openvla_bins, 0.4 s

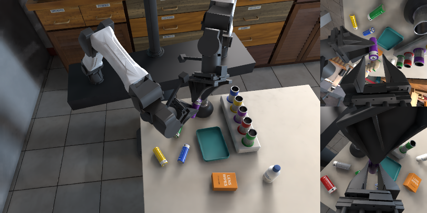R 113 8 760, 66 15 73, 55 57 -61, 24. L 127 -29 743, 0 96 27, 76 -17 62, 45. Camera 768, -7 -60 -80

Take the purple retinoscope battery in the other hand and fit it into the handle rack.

128 128 128 128 128 128 65 128 130 130 129 128 128 153
